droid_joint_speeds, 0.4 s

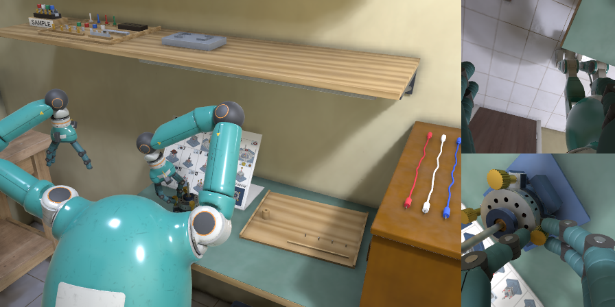R joints 163 39 -104 117 -58 79 145, 359 -24 983, 17 -27 -95, -62 72 -31, 12, tips 0 -17 146, 12 12 147, -12 14 147. L joints 124 109 -54 122 -51 115 -37, 319 341 1095, 0 0 -100, 0 -100 0, 126, tips 0 75 145, 12 -74 147, -12 -74 147. Torso joints 378. Camera -834 -500 1815, 86 20 -46, 22 -98 0

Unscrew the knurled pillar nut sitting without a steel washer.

[-0.52, 0.05, 0.58, 0.00, -0.30, 0.49, -1.04, 1.00, 0.000, 0.027, -0.009, 0.000, 0.001, -0.004, 0.000, -0.003, -0.004, 0.00, 0.02, 0.00, 0.00, 0.01, 0.00, -0.01, 0.00, 0.000, 0.000, 0.000, 0.000, 0.000, 0.000, 0.000, 0.000, 0.000, -0.001]
